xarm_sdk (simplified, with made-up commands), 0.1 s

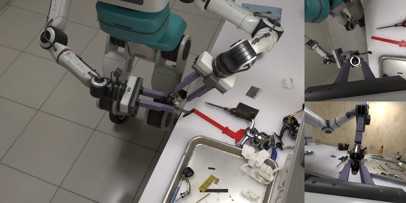R 398 311 887, -17 98 -12, 98 18 0, 31. L 392 353 961, 10 -60 -79, 1 80 -60, 39. Camera 1175 630 1954, -56 -28 -78, -40 92 -5
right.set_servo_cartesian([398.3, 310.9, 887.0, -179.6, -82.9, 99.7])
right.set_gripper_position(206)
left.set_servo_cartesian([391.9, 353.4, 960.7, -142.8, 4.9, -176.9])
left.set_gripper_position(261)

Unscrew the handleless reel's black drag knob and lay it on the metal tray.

right.set_servo_cartesian([398.1, 310.9, 887.7, -179.7, -83.0, 99.8])
right.set_gripper_position(0)
left.set_servo_cartesian([392.0, 353.4, 960.6, -142.7, 4.8, -176.7])
left.set_gripper_position(2)
